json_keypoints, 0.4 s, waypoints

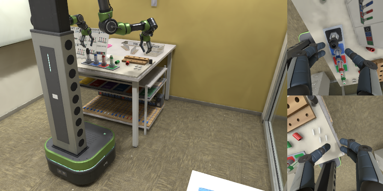R 478 -349 938, 16 -1 -99, -23 -97 -3, 24, tips 0 -21 145, 12 20 147, -12 20 147. L 409 187 930, 0 0 -100, 95 -32 0, 50, tips 0 34 146, 12 -33 147, -12 -33 147. Base. Camera -1124 -1146 1437, 80 40 -45, 46 -89 2
{"right": {"points": [458.1, -348.4, 1056.7, 482.8, -328.0, 939.1, 472.7, -370.4, 937.6], "thumb": [0.0, -20.8, 145.2], "index": [11.5, 20.1, 146.8], "middle": [-11.5, 19.8, 146.9]}, "left": {"points": [409.4, 186.3, 1050.1, 442.6, 175.2, 930.1, 376.3, 197.9, 930.1], "thumb": [0.0, 34.1, 145.6], "index": [11.5, -33.2, 146.8], "middle": [-11.5, -32.9, 146.6]}, "base": [0.0, 0.0, 0.000]}

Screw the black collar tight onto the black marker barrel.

{"right": {"points": [481.9, -404.5, 1056.3, 487.6, -384.4, 936.2, 476.6, -426.6, 936.5], "thumb": [0.0, -21.1, 145.3], "index": [11.5, 19.9, 146.1], "middle": [-11.5, 19.7, 146.9]}, "left": {"points": [409.2, 186.5, 1048.1, 442.8, 175.2, 928.1, 376.1, 198.0, 928.0], "thumb": [0.0, 33.7, 145.6], "index": [11.5, -33.5, 146.9], "middle": [-11.5, -33.4, 146.6]}, "base": [0.1, -0.8, 0.000]}
